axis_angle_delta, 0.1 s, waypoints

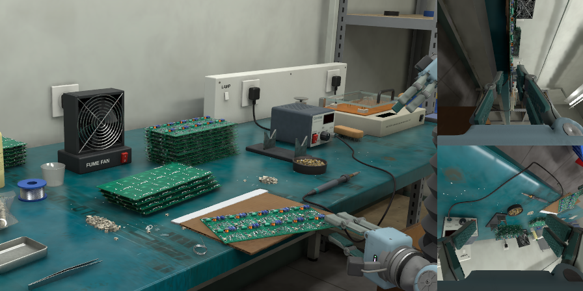R 437 -234 153, 43 53 -73, -55 80 26, 120. L 313 219 6, 94 -34 0, 0 0 100, 26. Camera -162 1078 401, 65 -72 -25, -74 -68 4

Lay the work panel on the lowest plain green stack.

right position: 0.0 0.0 0.0
left position: 1.5 -0.6 0.0; rotation: 0.36 0.90 -0.24 0.2
